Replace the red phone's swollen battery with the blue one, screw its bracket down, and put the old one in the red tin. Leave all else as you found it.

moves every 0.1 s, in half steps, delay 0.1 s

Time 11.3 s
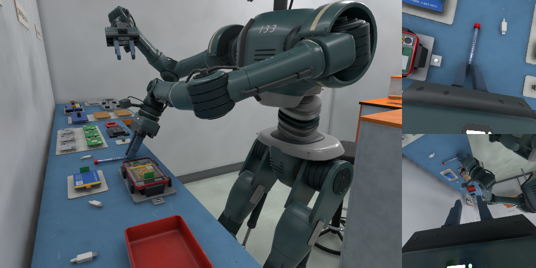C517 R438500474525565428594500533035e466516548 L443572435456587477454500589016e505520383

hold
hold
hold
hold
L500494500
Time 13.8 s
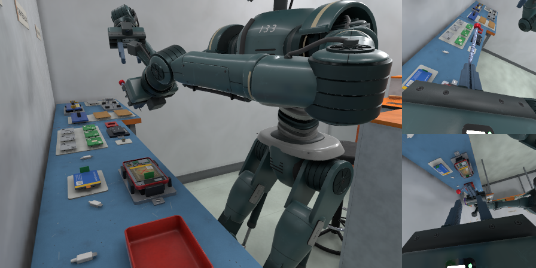C517 R449503450525565428594500533035e460518539 L458529417452545575582492557002e543510331

R524506441 L521472481509542520500
R523506447 L516480490506528514500
R517504460 L508490496
R511502474
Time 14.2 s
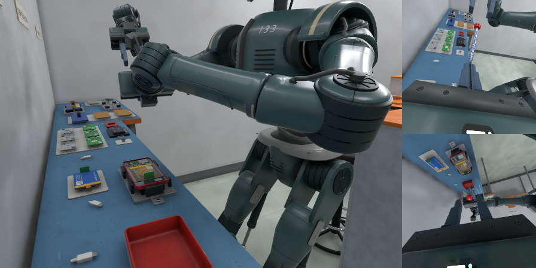C517 R454504437525565428594500533035e456519530 L463524413469536588594500533002e545519332

R508500488
R502500498
hold
hold
hold
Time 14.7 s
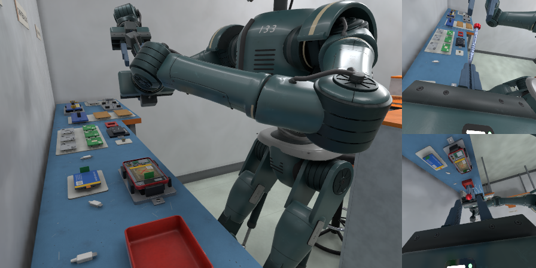C517 R455504435525565428594500533035e456519528 L463524413469536588594500533002e545519332

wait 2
R504508490
R507520478
R513534462
R517546448
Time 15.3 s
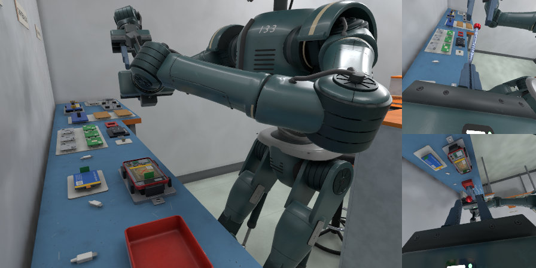C517 R456507432526565428594500533035e456520527 L463524413469536588594500533002e545519332

R520552439
R520552439
R517544452
R513530468
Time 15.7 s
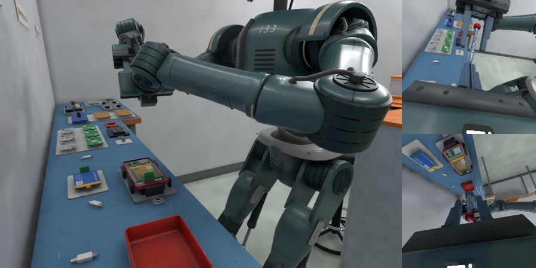C517 R460518420526565428594499533035e455526520 L463524413469536588594500533002e545519332

R508516484
hold
hold
hold
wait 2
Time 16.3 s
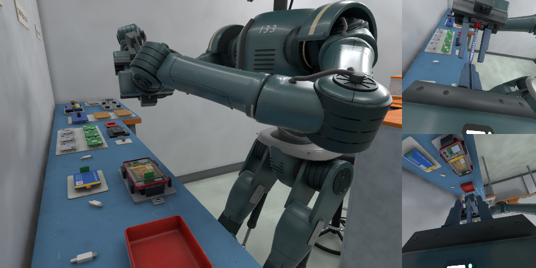C517 R461521417526565428594500533035e456528518 L463524413469536588594500533002e545519332

R500502498
R500504496
R502504496
R502504496
R502504496
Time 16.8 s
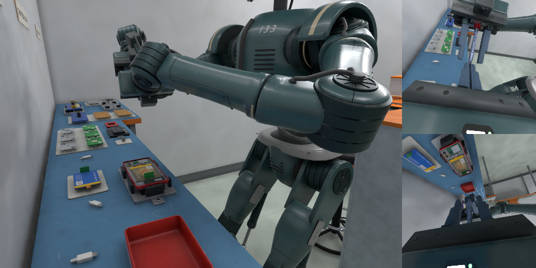C517 R462522416525565428594500533035e456528517 L463524413469536588594500533002e545519332

R500500500
R500498502
hold
hold
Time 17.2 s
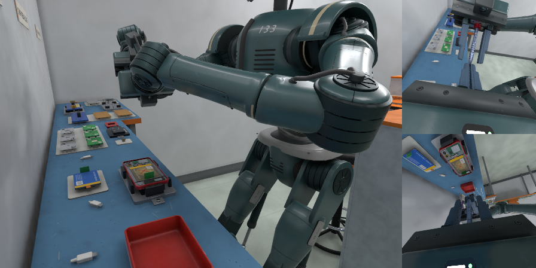C517 R462521416526565428594500533035e456528517 L463524413469536588594500533002e545519332

hold
hold
R500500500500500500465
hold
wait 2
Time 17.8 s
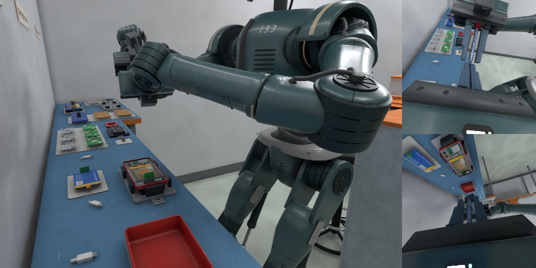C517 R462521416526565428594500533018e456528517 L463524413469536588594500533002e545519332

hold
hold
hold
hold
L500500500500500500518
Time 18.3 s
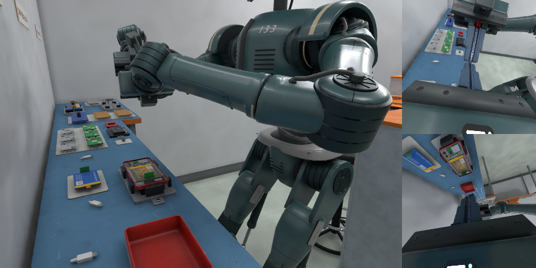C517 R462521416526565428594500533009e456528517 L462524413469536588594500533002e545519332

hold
hold
hold
hold
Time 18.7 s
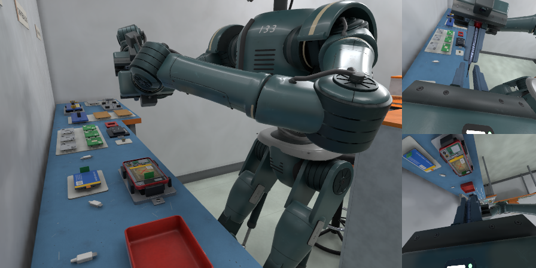C517 R462522416526565428594500533009e456528517 L462524413469536588594500533020e545519332

hold
L506494486
L511488470500498500496
L519488449498494496500
R500500498502502500500 L522490435496484492500
R498502498504510500500 L524504429492468486500
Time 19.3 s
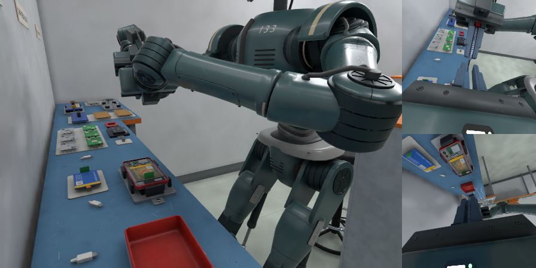C517 R462521416526565428594500533009e456528517 L465522407467537587594499535016e550518330

R498504496506518498500 L526520431489454478500
R496508494512534496500 L528530433487446474500
R494512492518548494500 L528532433487442474500
R492516490522562493500 L528532431487442474500
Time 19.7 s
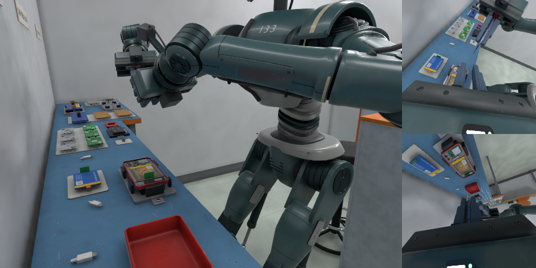C517 R461523415516568429598496519009e455527517 L470525392449549570577491563016e566510324

R490518490526574491500 L530532431487442472500
R490518490528580489500 L532532431485442472500
R492518492528582487500 L532532429485442472500
R494520492526582485500e488460418 L532532427487442472500
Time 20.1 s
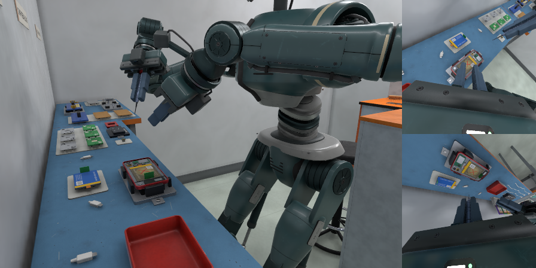C517 R459526413487580442594491467009e452522508 L477532377436566539541487590016e579503322

R498522494524580485500e486434432 L534532429487442472500
R500522494520580483500e487418448 L538532431487442472500
R500522494513582480500e493416454 L536528435487446474500
R502524494509582478500e499424460 L529522449489458480500
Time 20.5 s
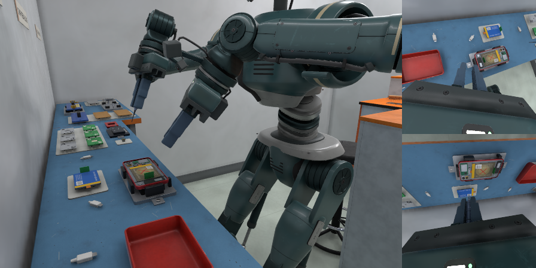C517 R458531411470591470558492419009e449509493 L485539362441581504497493600016e582501322

R504524492507582478500 L519514467492472486500
R506526490503582478500e507448466 L510508484496486492500e490498500
R508530488499582478500e505460476 L504504494
R506526488495584478500e505496480
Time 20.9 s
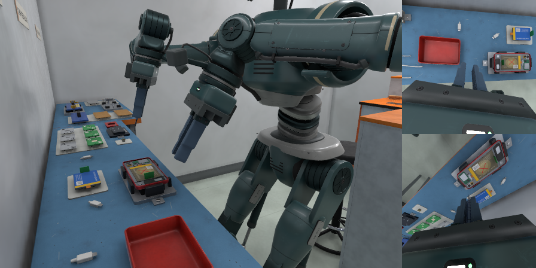C517 R459537410475597494499493400009e450496484 L490542354452586487474500596016e580500322

R510532488493582476500e503526482
R508530486493582478500 L498500502500500500500
R508526484495576478500
R506520488496558484500 L500500500
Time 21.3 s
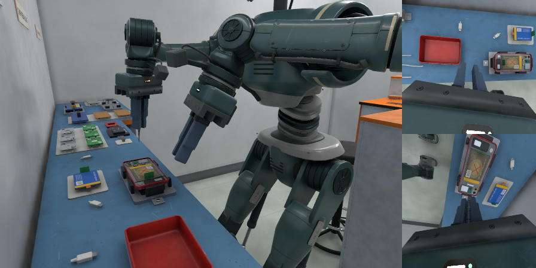C517 R461543407491600501440495420009e451498480 L490542354452587487474500596016e580500322

R504514492498538490500
R502508498498520496500
R500502500
R500500500500500500500
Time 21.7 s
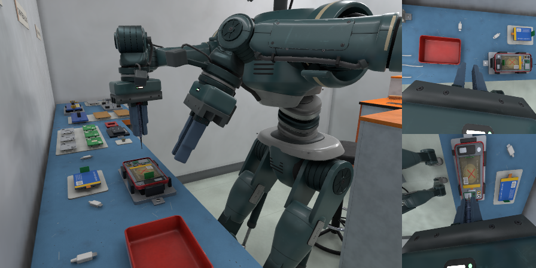C517 R462546405500600500418500443009e451502479 L490542354452587487474500596016e580500322

hold
R500500500
hold
hold
hold
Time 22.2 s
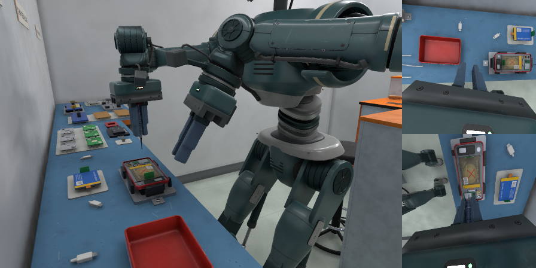C517 R462546405500600500418500443009e451502479 L490542354452587487474500596016e580500322

hold
R500506500500504500500
R500516502500510500500
R498530502500516500500
R498536502500518500500
R498532502500516500500
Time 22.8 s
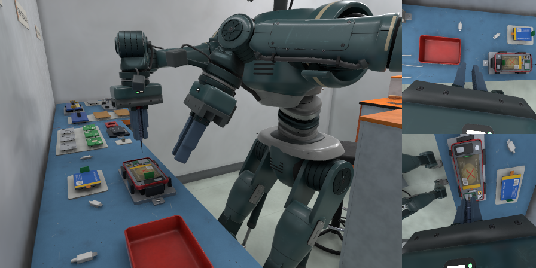C517 R461550405500600500414500449009e451504479 L490542354452587487474500596016e580500322

R500520502500512500500
R500510502
R500504500500502500500
hold
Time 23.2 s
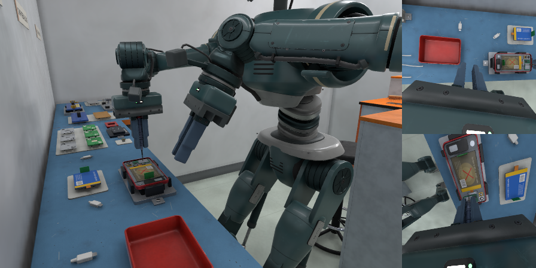C517 R461555406500600500410500457009e451506480 L490542354452587487474500596016e580500322

hold
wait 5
R500504502
R502508504500502500500
R502508504
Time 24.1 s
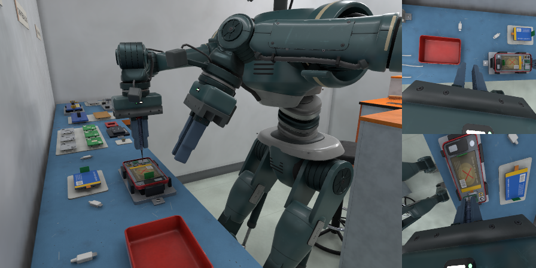C517 R461555406500600500410500457009e451506480 L490542354452587487474500596016e580500322

R500506500500494500500
R500504500500456500500
R500502500500416500500
R500502500500396498500
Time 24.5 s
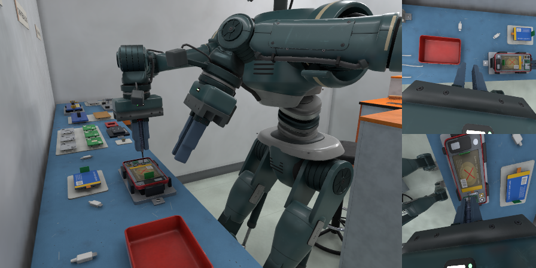C517 R461556406500600500416500446009e451507480 L490542354452587487474500596016e580500322

R500502500500392498500
R500502500498392498500
R500502500498392500500
R500502500500394500500
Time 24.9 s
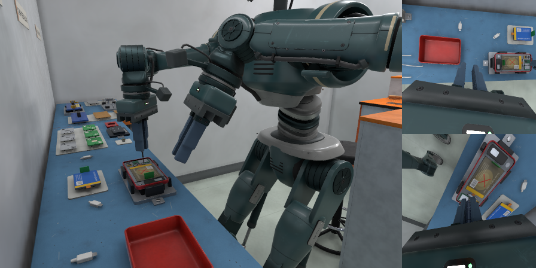C517 R461556406500600500479500402009e451505480 L490542354452587487474500596016e580500322

R500502500500394500500
R500502500500392498500
R500502500500392498500
R500502500500394498500
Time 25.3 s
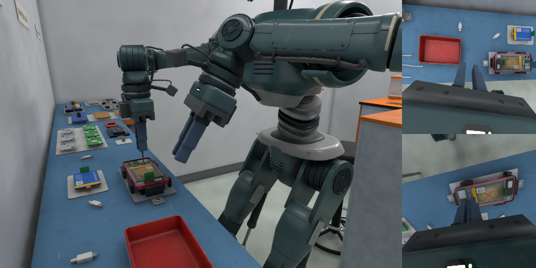C517 R461556406500600500555500417009e451504480 L490542354452587487474500596016e580500322

R500502500500394500500
R500502502498392500500
R500502502498392498500
R500502500500392498500
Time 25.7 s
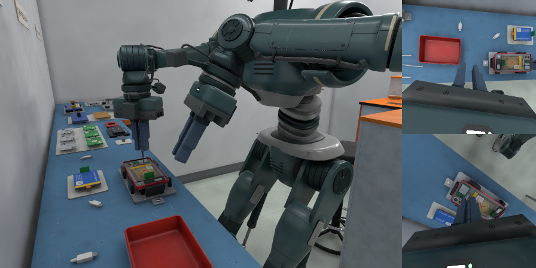C517 R461556406500600500598500481009e451503481 L490542354452587487474500596016e580500322

R500502500500394500500
R500502500500394500500
R500502500500392498500
R500502500500392498500
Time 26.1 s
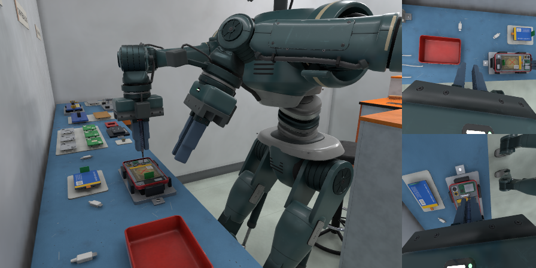C517 R461556406500600500582500557009e451502481 L490542354452587487474500596016e580500322

R500502500500392500500
R500502500500394500500
R500502500500394498500
R500502500500394498500
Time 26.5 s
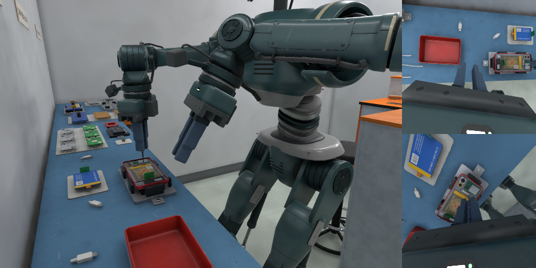C517 R461556406500600500507500600009e451502481 L490542354452587487474500596016e580500322

R500502500500392498500
R500502500500392500500
R500502500500392500500
R500502500500394498500
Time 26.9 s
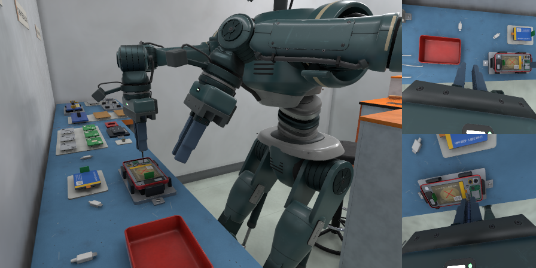C517 R461556406500600500441500581009e451501481 L490542354452587487474500596016e580500322

R500502500500400498500
R500498500500436500500
R500492500500484500500
R500492500500542500500
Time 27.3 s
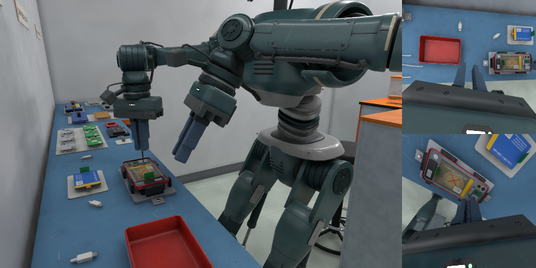C517 R461556406500600500404500527009e451501480 L490542354452587487474500596016e580500322

R500494500500584500500
R500498500500604502500
R500498500500606502500
R500500500500606500500
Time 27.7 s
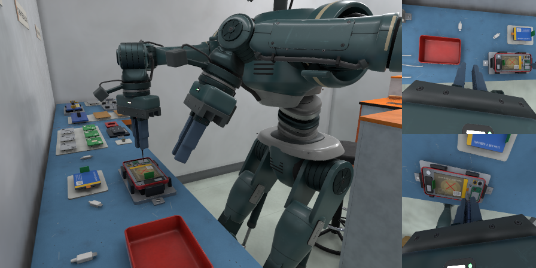C517 R461555406500600500429500570009e451500481 L490542354452587487474500596016e580500322

R500500500500608500500
R500500500500608500500
R500500500500606502500
R500500500502606502500
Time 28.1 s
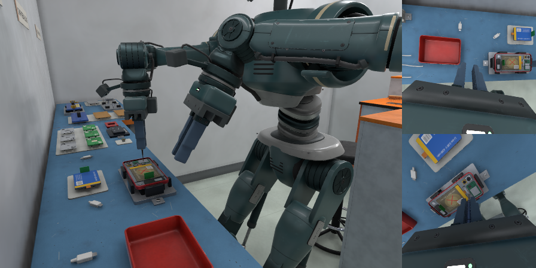C517 R461555406500600500500500600009e451501481 L490542354452587487474500596016e580500322

R500500500502608500500
R500500500500608500500
R500500500500606502500
R500500500500606502500
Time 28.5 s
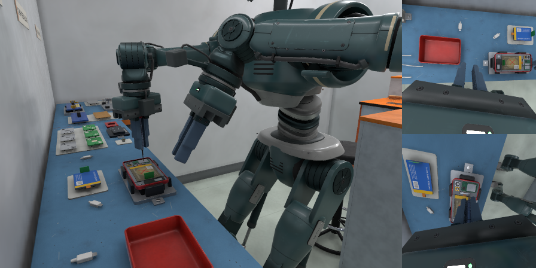C517 R461555406500600500572500569009e451502480 L490542354452587487474500596016e580500322

R500500500500608500500
R500500500500608500500
R500500500500608502500
R500500500500606502500
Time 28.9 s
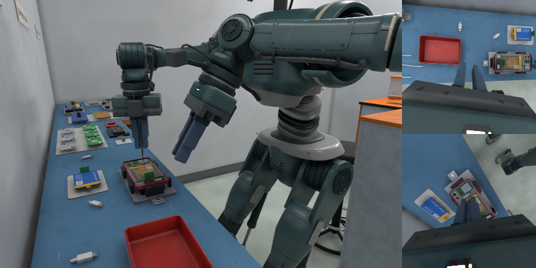C517 R461555406500600500600500497009e451503481 L490542354452587487474500596016e580500322

R500500500500606500500e500498498
R500500500502606500500
R500500500502608500500
R502500500500608502500
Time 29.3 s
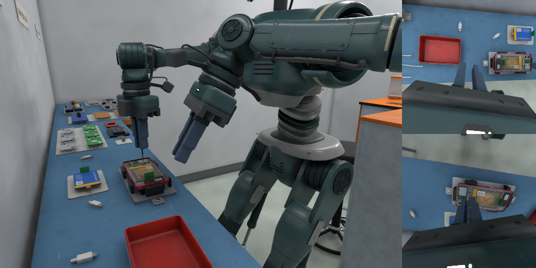C517 R461555406500600500568500427009e451503481 L490542354452587487474500596016e580501322

R500500500500608502500
R500500500500606500500
R500500500500606500500
R500500500502608502500
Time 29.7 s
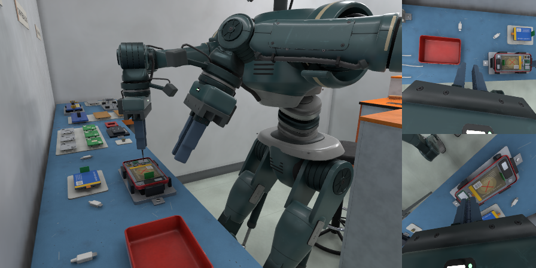C517 R462555406500600500495500400009e451504481 L490542354452587487474500596016e580501322

R500500500502608502500
R500500500500606500500
R500500500500600500500
R500500500500564500500
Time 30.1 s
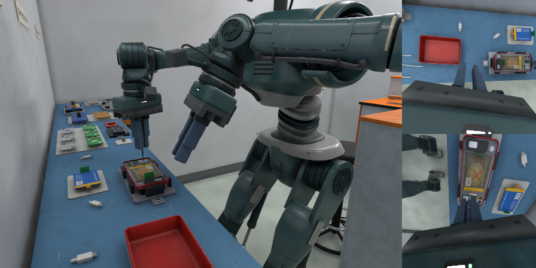C517 R461555406500600500425500434009e451505480 L490542354452587487474500596016e580501322

hold
hold
R500500500500500500500
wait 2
R500502500
R500506500
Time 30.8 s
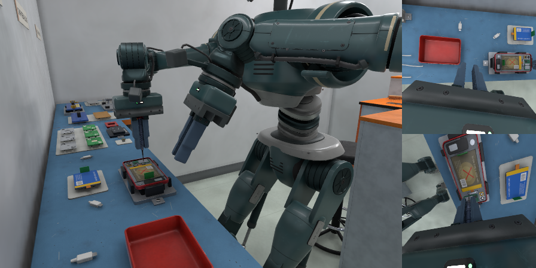C517 R461555406500600500409500457009e451505480 L490542354452587487474500596016e580501322

R500508500
R500508500500492500500
R500504500500456500500
R500502500500416500500
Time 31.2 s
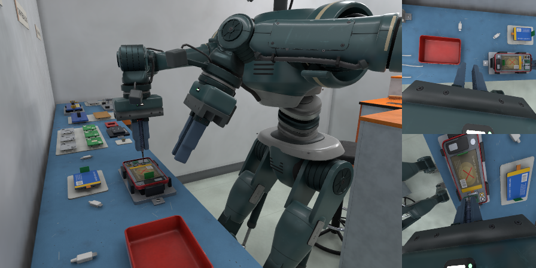C517 R461556406500600500411500455009e451506481 L490542354452587487474500596016e580501322

R500502500500396500500
R500502500500394498500
R500502500500394498500
R500502500500392500500
